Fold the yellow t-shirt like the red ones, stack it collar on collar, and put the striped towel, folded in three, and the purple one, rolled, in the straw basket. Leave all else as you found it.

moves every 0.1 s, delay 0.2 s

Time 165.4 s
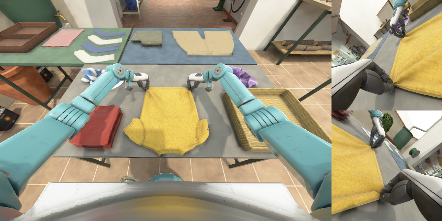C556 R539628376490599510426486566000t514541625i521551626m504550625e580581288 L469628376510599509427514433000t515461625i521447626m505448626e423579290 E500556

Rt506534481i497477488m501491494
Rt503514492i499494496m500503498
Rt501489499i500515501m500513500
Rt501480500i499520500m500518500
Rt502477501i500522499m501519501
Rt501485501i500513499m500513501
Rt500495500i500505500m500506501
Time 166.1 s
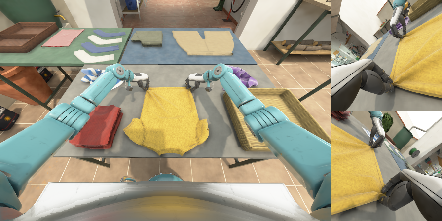C556 R539628376490599510426486566019t515530624i521565626m504564624e580581288 L469628376510599509427514433000t515461625i521447626m505448626e423579290 E500556

hold
Rt500501500i500499500
Ri500499500
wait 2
R500496499
R501490499499500499500
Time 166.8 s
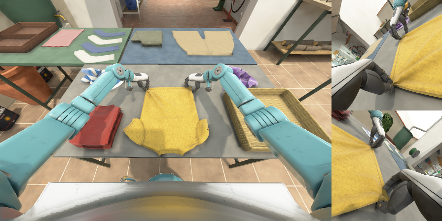C556 R539628376490599510426486566036t515521624i521572625m504573625e580581288 L469628376510599509427514433000t515461625i521447626m505448626e423579290 E500556

R500483496
R497477493498500498500
R492477487498500498500
R486478482498500498500
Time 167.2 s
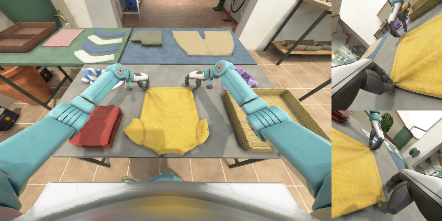C556 R539623375491599509426487566036t515521624i521572625m504573625e581580288 L469628376510599509427514433000t515461625i521447626m505448626e423579290 E500556

R479484474498500498500
R474489470498500498500
R471493468498500498500
R470494468498500498500
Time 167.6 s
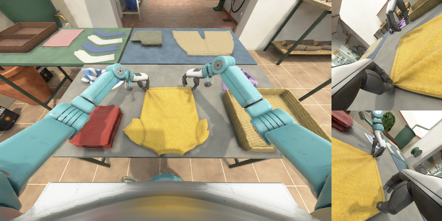C556 R532614366494600506426492566036t515521624i521572625m504573625e585581286 L469628376510599509427514433000t515461625i521447626m505448626e423579290 E500556

R470494467498499499500
R470493467498499499500
R470494467498500498500
R470494468498500498500
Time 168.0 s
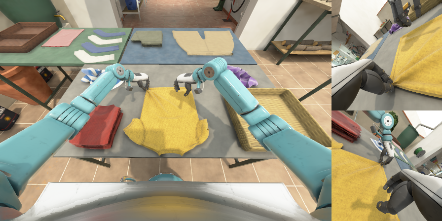C556 R520612352497600504425495566036t515521624i521572625m504573625e585585283 L469628376510599509427514433000t515461625i521447626m505448626e423579290 E500556

R469496469498500498500
R467498470498500499500
R465501473
R463503476
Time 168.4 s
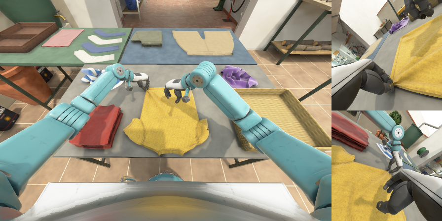C556 R507610338500600501425499566036t515521624i521572625m504573625e580588282 L469628376510599509427514433000t515461625i521447626m505448626e423579290 E500556

R462505478
R462506479
R461507479
R461507479
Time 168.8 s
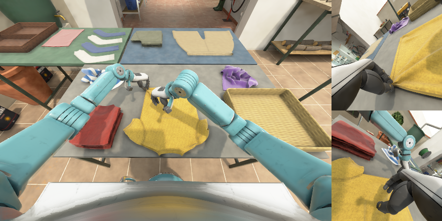C556 R491611328500600501425499566036t515521624i521572625m504573625e570591281 L469628376510599509427514433000t515461625i521447626m505448626e423579290 E500556

R461507479
R461507479e471499498
R461506479e476492506
R462506480500500500500e480485513
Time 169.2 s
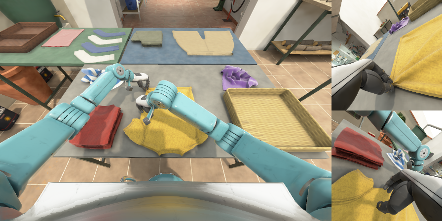C556 R473614318500600500425500566036t515521624i521572625m504573625e555593280 L469628376510599509427514433000t515461625i521447626m505448626e423579290 E500556

R466506482e483482514
R472505485e484483512
R480503489e488487508
R488502493e492492505
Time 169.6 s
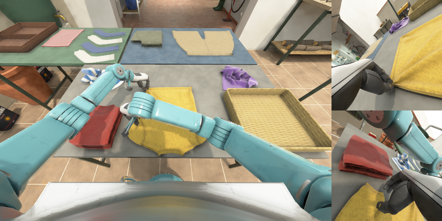C556 R459617311501600501425500566036t515521624i521572625m504573625e548588284 L469628376510599509427514433000t515461625i521447626m505448626e423579290 E500556

R494501497
R498500499
hold
hold
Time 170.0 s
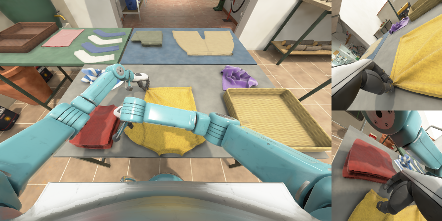C556 R455618308500600500425500566036t515521624i521572625m504573625e545585286 L469628376510599509427514433000t515461625i521447626m505448626e423579290 E500556

hold
R500503500e502498502
R500505500e502496504
R500509499e503495505
R500513498e504494506
